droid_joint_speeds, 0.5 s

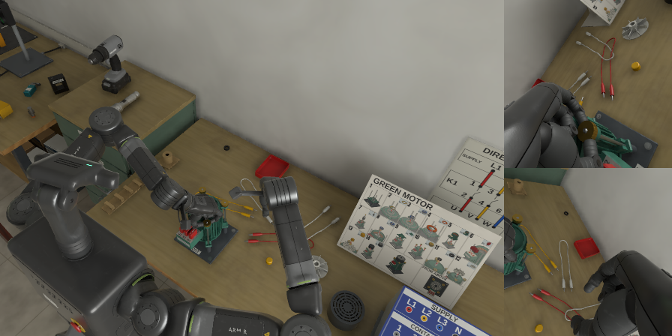R joints 129 69 -96 113 105 -73 13, 424 -252 351, 0 0 -100, 82 57 0, 20, tips 15 22 124, 15 71 125, 7 44 74, -10 40 66, -21 39 60. L joints 103 14 -97 121 58 -74 83, 366 -81 172, 0 0 -100, -85 52 0, 8, tips 17 -30 105, 18 -62 107, 7 -43 72, -10 -40 64, -21 -39 58. Torso joints 265. Base. Camera -146 -537 1225, 57 34 -75, 56 -83 5

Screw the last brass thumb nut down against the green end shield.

[0.00, 0.00, 0.00, 0.00, 0.00, 0.00, 0.00, 0.79, 0.000, 0.000, 0.000, 0.000, 0.000, 0.000, 0.000, 0.000, 0.000, 0.000, 0.000, 0.000, 0.000, 0.000, 0.000, 0.00, 0.00, 0.00, 0.00, 0.00, 0.00, 0.00, 1.00, 0.000, -0.004, -0.002, 0.000, 0.004, -0.001, 0.000, 0.000, -0.010, 0.000, 0.000, -0.010, 0.000, 0.001, -0.006, 0.000, 0.000, 0.000, 0.000]
